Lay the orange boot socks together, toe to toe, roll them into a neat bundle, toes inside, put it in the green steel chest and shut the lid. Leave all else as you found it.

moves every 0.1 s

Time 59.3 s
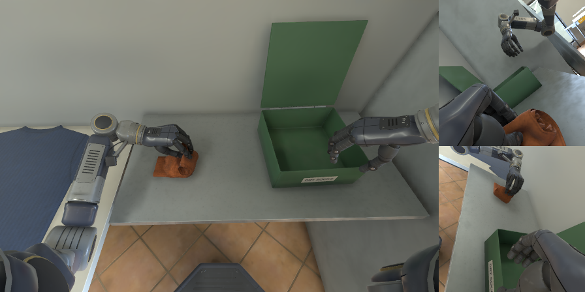C552 R578594308500600500412500547046t515517625i521577625m504577625r488578622l473580610e627590244 L478624334562578500422562501006t514470624i521448626m502450627r487452623l472451609e420624268 E500552

L485503499499484497500
L486503498498484504500
L488503499498486509500
L491503499498489513500
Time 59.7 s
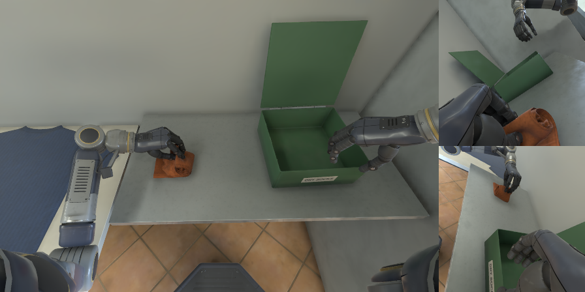C552 R578594308500600500412500547046t515517625i521577625m504577625r488578622l473580610e627590245 L472626335555583511419556482006t513470624i521448626m502450627r487452623l472451609e423629258 E500552

L494503499497491515500
L495502500496492514500
L495501500497494512500t506464485e491495503
L497500500499497507500e493496502
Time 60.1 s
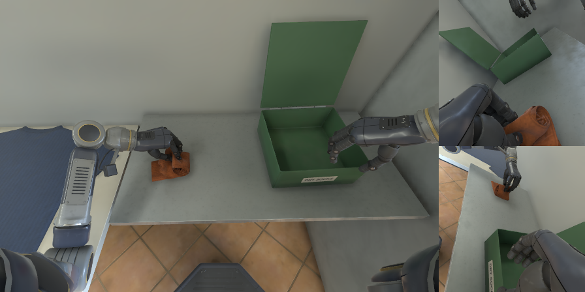C552 R578594309500600500412500547046t515517625i521577625m504577625r488578622l473580610e627590245 L470627335536592512412538471006t513470624i521449626m502450627r487452623l473451609e420628258 E500552

L498500499
hold
hold
hold
L496499498498500504500
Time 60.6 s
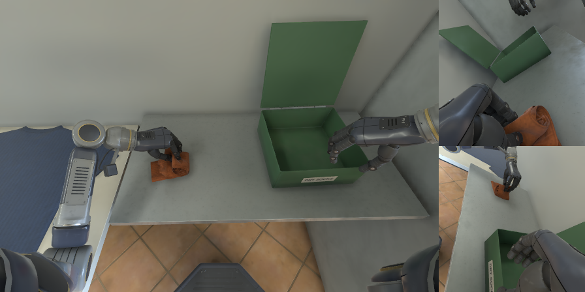C552 R578594309500600500412500547046t515517625i521577625m504577625r488578622l473580610e627590245 L469627335536593512412538471006t513470624i521449626m502450627r487452623l472451609e420628258 E500552

L493499497497500508500t504474490i499513494m502504496r499494500l498493501
L491498496497500510500t503496498i500490501m501486500r499477502l497479502
L490496495497500511500t502514500i500476500m501473499r500468501l499472501
L492489496496500511500t502519501i499473499r501479499l501478500
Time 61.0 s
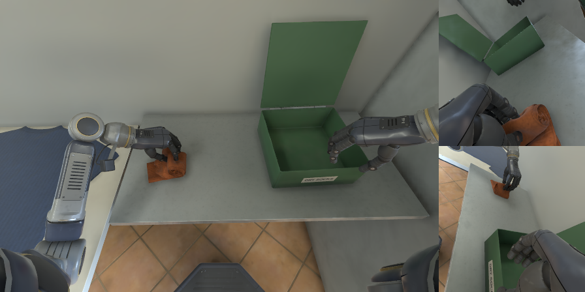C552 R578594308500600500412500547046t515517625i521577625m504577625r488578622l473580610e627590244 L465627333522597508408523469019t515471623i522438627m503436626r486431624l470432611e416624262 E500552

L496482498496500512500t501521500i498478497m502485498r502492498
L502480500497504512500t500509500i499490498m501492499r501495498l502492498
L507482501498508510500t500502500i500498500m501496500r500496499
L510489502498512508500t499498501
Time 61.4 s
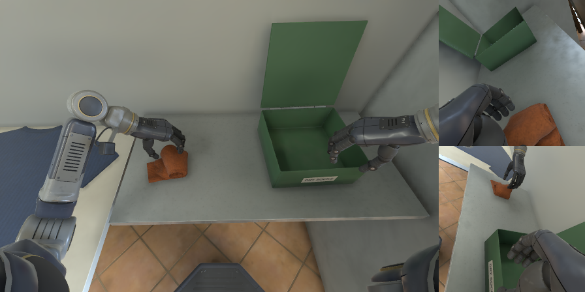C552 R578594308500600500412500547046t515517625i521577625m504577625r488578622l473580610e627590245 L465620333507600502404507472055t515489624i520418624m504420625r488421622l472419610e410615273 E500552

L512495503499515506500t500498500l500499500
L513498503500515505500t500499500i500501500
L512499503500515505500
L511499503499514505500e504484520
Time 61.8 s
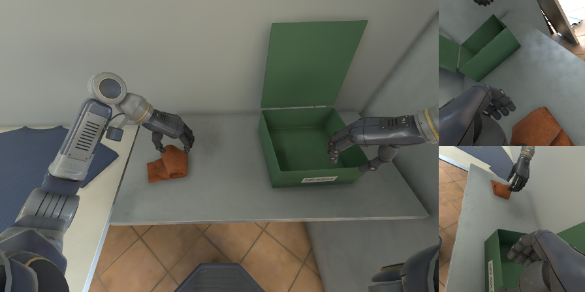C552 R578594308500600500412500547046t515517625i521577625m504577625r488578622l473580610e627590244 L470618335496600500400496496053t515487624i521419625m504419625r487419622l472416609e411607284 E500552

L509499502499511503500e504486517
L505499500500506502500
hold
L499499499
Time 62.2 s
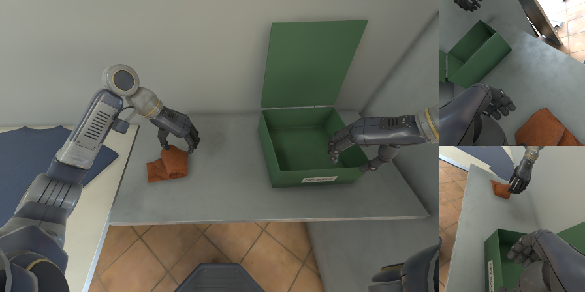C552 R578594308500600500412500547046t515517625i521577625m504577625r488578622l473580610e627590244 L473618336492600500401492507053t515487624i521419625m504419625r487419622l472416609e412603288 E500552

hold
hold
hold
L503509493500497505500t500495500i500505500m500505500r500505500l500504500
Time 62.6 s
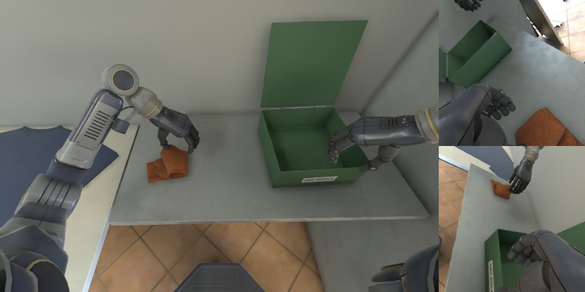C552 R578594308500600500412500547046t515517625i521577625m504577625r488578622l473580610e627590244 L473618335492600500401492506053t515487624i521419625m504419625r487419622l472417609e412603288 E500552

L506520488500494510500
L506529490500492512500t500495500i500505500m500505500r500505500l500504500
L504533495500492512500t500496500i500505500m500505500r500505500l500504500
L502528498501493510500t500496500i500505500m500505500r500505500l500504500
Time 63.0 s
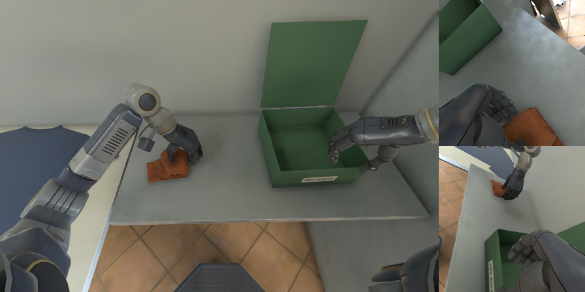C552 R578594308500600500412500547046t515517625i521577625m504577625r488578622l473580610e627590244 L475629332476597498403476496041t515482624i521425625m504425625r487425622l472422609e414607287 E500552

L501519499501495507500t500496500i500505500m500505500r500505500l500504500
L500510499500498505500t500496500i500505500m500505500r500505500l500504500
L500504498499500505500i500505500m500505500r500505500l500505500
L500502499499500505500t501500500i500505500m500505500r500505500l500505500
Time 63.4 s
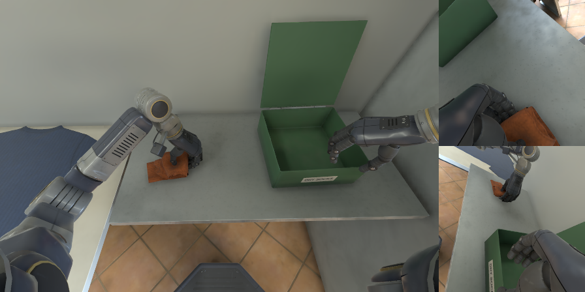C552 R578594309500600500412500547046t515517625i521577625m504577625r488578622l473580610e627590245 L475634332465594497407465492033t514481625i521433625m504433625r487432622l472428609e415607288 E500552

L499502500500500505500i500505500m500505500r500505500l500505500
L499502499500500506500i500505500m500505500r500505500l500505500
L499502498499500508500i500505500m500505500r500505500l501505500
L500502499499500510500i500505500m500505500r500505500l501506500e505488512
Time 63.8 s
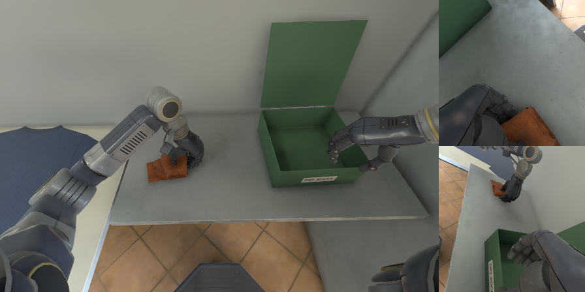C552 R578594308500600500412500547046t515517625i521577625m504577625r488578622l473580610e627590245 L475634332455589496411455492028t514482624i521439625m504439625r487439622l472435609e417605292 E500552

L500502499499500511500i500505500m500505500r500505500l500506500
L500502499499500514500i500505500m500505500r500506500l500505500e508482518
L500502499498500516500i500505500m500505500r500506500l500506500e510474522
L499502499498500518500i500505500m500505500r500506500l500506500e513469524
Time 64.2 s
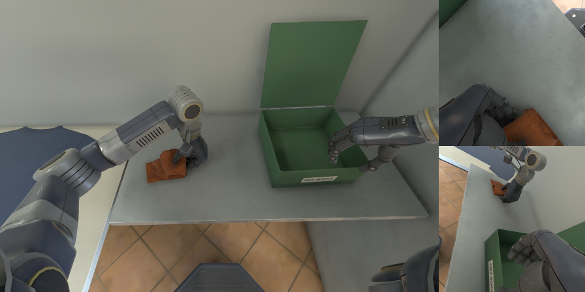C552 R578594308500600500412500547046t515517625i521577625m504577625r488578622l473580610e626590244 L475635332439579495421439493023t515483625i521444626m504445625r487445622l472441609e421596300 E500552

L499502499499500517500i500506500m500504500r500506500l500506500e514468522
L497499499500500507500i500506500m500504501r500506500l500506500e502476511
L495495499500499495500i500506499m500503501r500505500l500506500
L494493498501499487500t500493500i500503499m499500500
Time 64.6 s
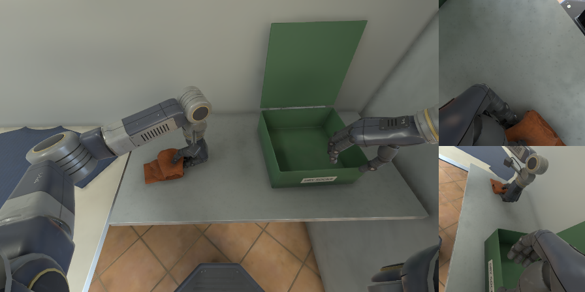C552 R578594308500600500412500547046t515517625i521577625m504577625r488578622l473580610e626590244 L474634332433574494426433493016t515482625i521451625m504451626r487452622l472450610e421587304 E500552

L494491498501499483500t501479497i499508497m500503498
L493490498501499483500t503467491i498514494m500506496
L494490498502499483500t504461486i498520490m501510495e476510480
L494490498502499482500m501511495e478511478
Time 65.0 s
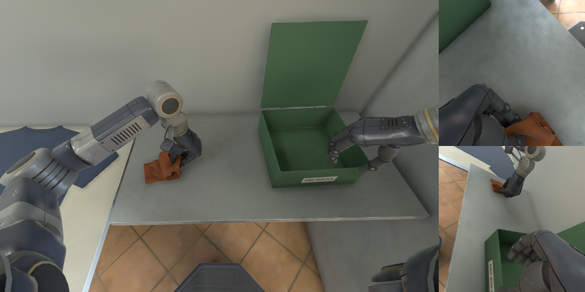C552 R578594308500600500412500547046t515517625i521577625m504577625r488578622l473580610e627590244 L472630332455589495412454490006t515474624i522452625m504452625r487453622l472451610e411591296 E500552

L493490498502499482500t504463486i495518491e481514477
L493491498502499482500t504463485m501511495
L493491498502499483500i497520490
L493492498502499483500
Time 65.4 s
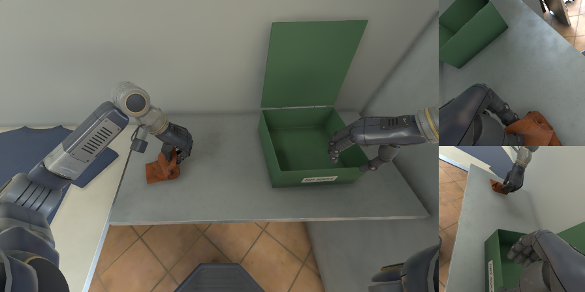C552 R578594308500600500412500547046t515517625i521577625m504577625r488578622l473580610e627590244 L471626331480598498403480488006t515472624i522451625m507451626r487453622l472451610e404598285 E500552

L493493497502498483500
L491494497502498483500
L491495497502498483500t504464485
L490496497502498483500
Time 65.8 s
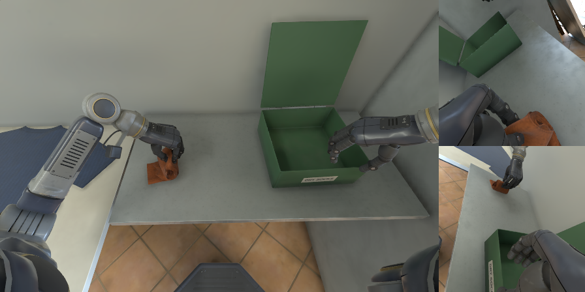C552 R578594308500600500412500547046t515517625i521577625m504577625r488578622l473580610e627590244 L468624330506600501401507485005t515472624i522451625m507451627r487453622l472451610e402608273 E500552

L489496497503498483500e502519471
L489496497504498482500e505519472
L489497496503497483500e508519474
L489498496503497483500
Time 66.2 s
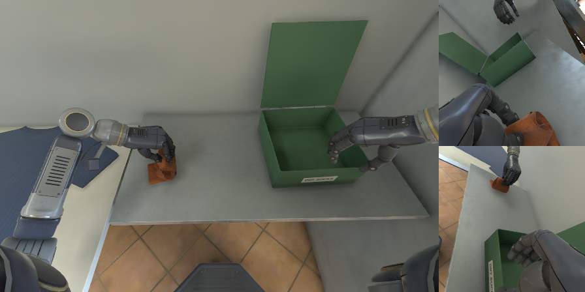C552 R578594308500600500412500547046t515517625i521577625m504577625r488578622l473580610e627590245 L464622330532594508407533482005t515471624i522451625m507451627r487453622l472451610e405617260 E500552

L490497497503498483500
L490498497503498483500
L489499496503497483500
L484500494503496485500
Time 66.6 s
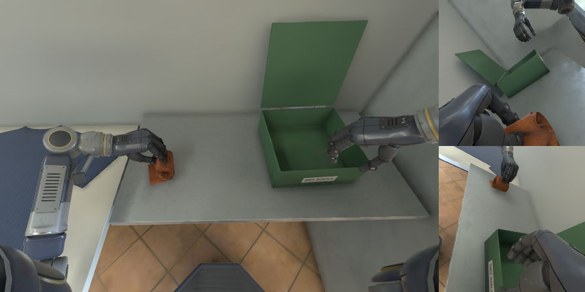C552 R578594309500600500412500547046t515517625i521577625m504577625r488578622l473580610e627590245 L460621328555582514420557480005t515471624i522451625m507451627r487453622l472451610e412624251 E500552

L480502493502494488500
L478505492500493497500
L478507493497492506500e498500487
L483507494495494512500
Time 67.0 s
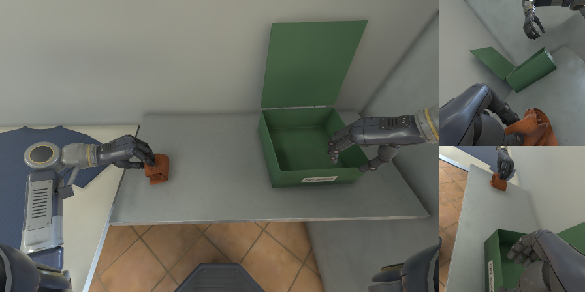C552 R578594309500600500412500547046t515517625i521577625m504577625r488578622l473580610e627590245 L451624326553582519423557471005t515471624i522451625m507451627r487453622l472451610e416628244 E500552

L489506496495496515500
L493505498495497515500
L494504498495498513500
L497502498497499507500
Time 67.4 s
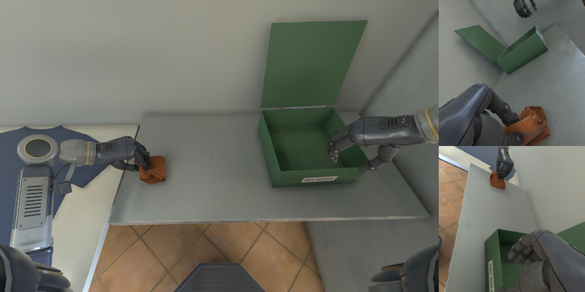C552 R578594309500600500412500547046t515517625i521577625m504577625r488578622l473580610e627590245 L447626325535593514415538464005t514471624i522452625m507451627r487453622l472451610e411625244 E500552

Lt505464485
hold
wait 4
R486501503500497500500t500499500r500501500l500501500 L496499498498500505500
R472503507500494500500t500491500i500509500m500509500r500509500l500509500 L491499496497500509500t504471489i498512494m497507495r500496500l499496501
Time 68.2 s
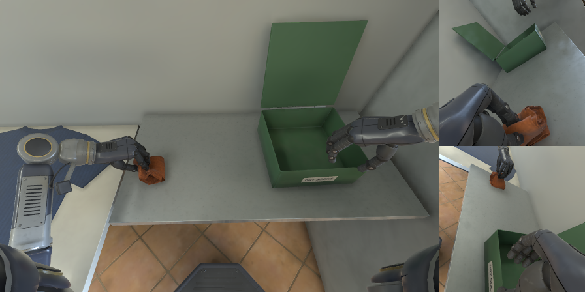C552 R578594309500600500411500546046t515517625i521577625m504577625r488578622l473580610e627590247 L447626325534593514414537464004t514471624i522452625m507451627r487453622l472451610e409624245 E500552

R460504512500491500500t500482500i500517500m500517500r500516500l500515498 L489498495496500511500t502491497i499492501m497490499r500487501l497482502
R452505514500490500500t501479500i500524500m500522500r500522500l500518494e495493540 L489495495495500511500t501511500i499474501m498475500r499474501l499474501
R449505514500489500500t500480498m500520499r500517499e493493542 L492485496495500512500t500517501i498473501m500473501r500475500l501475499
R449505514501489500500r500510499l500508496e488493545 L492475496495500512500t500522501i498479499m500481499r501484499
